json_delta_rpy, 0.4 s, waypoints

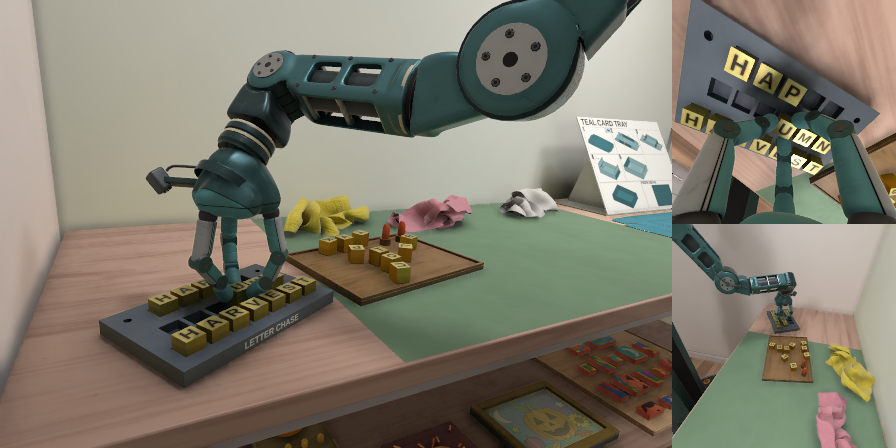R 505 147 38, 0 0 -100, 12 -99 0, 21, tips 0 -17 152, 17 10 152, -17 10 152. Camera 109 419 248, 64 -72 -26, -73 -68 6

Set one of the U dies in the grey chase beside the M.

{"arm": {"position": {"x": 0.4, "y": 0.1, "z": -2.2}, "rotation": {"roll": 0.0, "pitch": -0.1, "yaw": 0.0}, "grip": 0.04, "thumb": {"thumb_x": 0.0, "thumb_y": 3.3, "thumb_z": -1.3}, "index": {"index_x": -13.4, "index_y": -3.0, "index_z": -5.4}, "middle": {"middle_x": 13.0, "middle_y": -3.0, "middle_z": -5.0}}}
